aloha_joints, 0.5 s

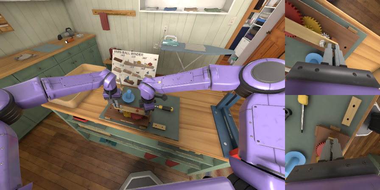R joints 126 25 55 107 95 77 128, 455 -71 104, 3 0 -100, -99 -12 -3, 9. L joints 116 29 59 91 88 87 -158, 535 121 103, 0 -2 -100, 9 100 -2, 9. Torso joints 736. Base. Head -6 46. Camera 129 -9 594, 69 -7 -72, -11 -99 0
[2.023, 0.505, 1.037, 1.584, 1.543, 1.511, -2.756, 0.10, 2.193, 0.428, 0.961, 1.873, 1.650, 1.342, 2.242, 0.10, 0.736, 0.000, 0.000, 0.000, -0.108, 0.800]

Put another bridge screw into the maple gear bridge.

[2.021, 0.504, 1.036, 1.583, 1.546, 1.515, -2.760, 0.00, 2.214, 0.402, 0.931, 1.867, 1.681, 1.325, 2.780, 0.00, 0.735, 0.000, 0.000, 0.000, -0.107, 0.800]
